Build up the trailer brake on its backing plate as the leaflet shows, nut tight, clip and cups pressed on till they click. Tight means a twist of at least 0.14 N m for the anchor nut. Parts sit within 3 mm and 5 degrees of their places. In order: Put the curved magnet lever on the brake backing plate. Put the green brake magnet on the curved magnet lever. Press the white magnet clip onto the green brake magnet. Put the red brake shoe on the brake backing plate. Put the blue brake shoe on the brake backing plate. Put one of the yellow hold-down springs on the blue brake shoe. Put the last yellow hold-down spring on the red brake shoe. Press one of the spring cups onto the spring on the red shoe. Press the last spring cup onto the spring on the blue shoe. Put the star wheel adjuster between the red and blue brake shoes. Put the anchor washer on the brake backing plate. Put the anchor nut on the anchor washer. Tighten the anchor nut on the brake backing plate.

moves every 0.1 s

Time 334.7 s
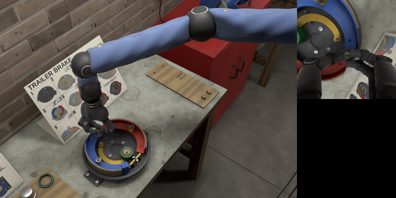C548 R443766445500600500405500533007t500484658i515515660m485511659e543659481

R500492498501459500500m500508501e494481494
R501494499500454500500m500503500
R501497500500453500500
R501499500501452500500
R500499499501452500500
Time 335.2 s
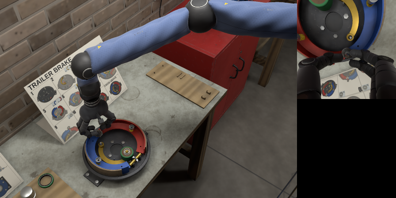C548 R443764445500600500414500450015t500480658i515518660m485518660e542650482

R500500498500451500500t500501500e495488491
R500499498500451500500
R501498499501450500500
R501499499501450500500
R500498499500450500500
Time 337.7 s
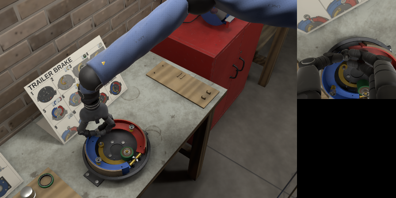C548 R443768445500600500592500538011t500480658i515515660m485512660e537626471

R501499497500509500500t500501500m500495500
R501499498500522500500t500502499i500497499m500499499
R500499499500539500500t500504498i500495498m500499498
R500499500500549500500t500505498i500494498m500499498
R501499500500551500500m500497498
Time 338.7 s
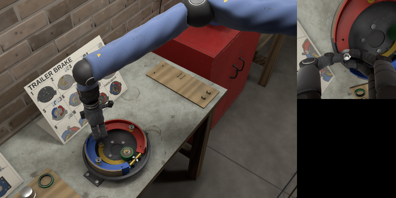C548 R442767445500600500532500405007t500482658i515515661m485508659e539642478

R503500499500551500500
R503500499500537500500
R503500498500515500500
hold
hold
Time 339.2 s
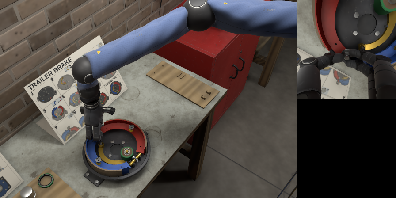C548 R442767445500600500489500401007t500482658i515515661m485508659e541648479

Rt500504498i500495497m500499500e496498492
R502499498500497499500t500501499i500498499
R502498498500492500500t500499500i500501500m500501500
R502497498500485500500t500497500i500503500m500503500
R502496498500470500500t500496500i500504500m500504500e497490492
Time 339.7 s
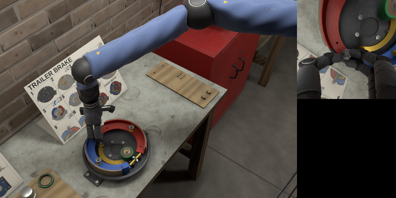C548 R442767445501600500500500400009t500481658i515515661m485508658e540645478

R502496498500455501500t500497500e494485492
R501497498501449501500t500499500i500502500m500505501e495485490
R501498498501448500500t500502500
R502498498500448500500m500506500
R500497499500449500500i500500499m500504500
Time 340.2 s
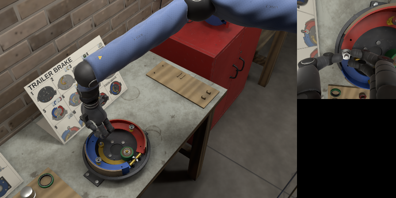C548 R442766445501600500586500449015t500480658i515519661m485515659e538635476

R501501499500449500500i500499499
R501501497500449501500m500501501e495485486
R502501498500449501500m500501501
R501500499500453500500
R502501498500471500500
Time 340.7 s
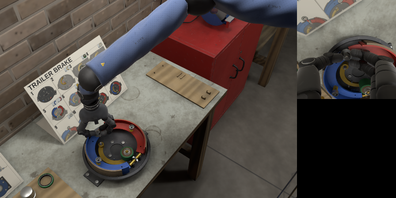C548 R442768445501600500592499538015t500480658i515518660m485518660e536625469

hold
Rt500501501
hold
Rt500504501i500495500m500496500
R502499498500501500500t500505500m500495500
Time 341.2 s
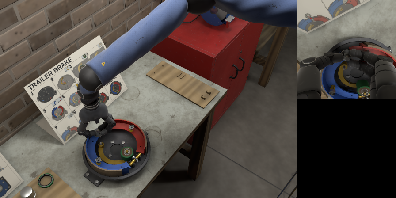C548 R442768445500600500591500541014t500481659i515517660m485517660e536624469

R502499498500502500500t500500499i500495500m500495500e499510500
R502500498500502500500t500499499i500499500m500495500e499512500
R502500498501503500500m500495500
R502499498501507500500m500495500
R501500498500513500500t500502499i500498499m500500499
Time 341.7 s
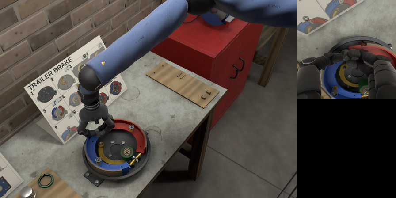C548 R443768445500600500595500533009t500481659i515514661m485509661e537626471

R501499498500529500500t500504498i500496498m500499498
R501499499500544500500t500506497i500494497m500498498
R501500499500550500500t500506497m500496498
R501499499500552500500t500506497i500494497
R501499499500552500500
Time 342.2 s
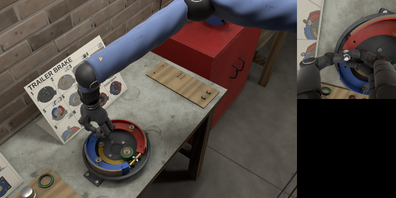C548 R442768445500600500587500451007t500482658i515514660m485510659e538635476

R501499499500552500500e500521499
R501499499500552500500
R502499499500552500500
R502499499500552500500
R502499499500548500500
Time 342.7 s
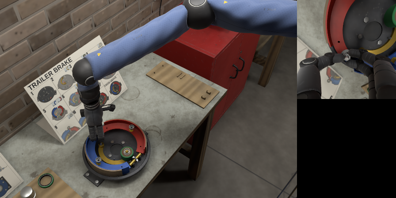C548 R442768445500600500506500400007t500482658i515513660m485509659e540645479

R502499499500529500500
R502499499500510500500
Rt500505498
hold
Ri500496498
R502499498500499500500t500502499i500498499m500499499
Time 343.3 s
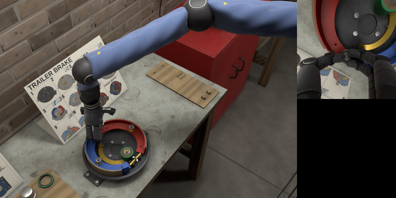C548 R442768445500600500489500401007t500482658i515514660m485509660e541648479

R502499498500497499500t500499500i500501500m500501500
R502498499500492499500t500498500i500502500m500502500
R502496498500486500500t500497500i500504500m500504500
R502496498500471501500t500497500e496490495
R501496499500456500500
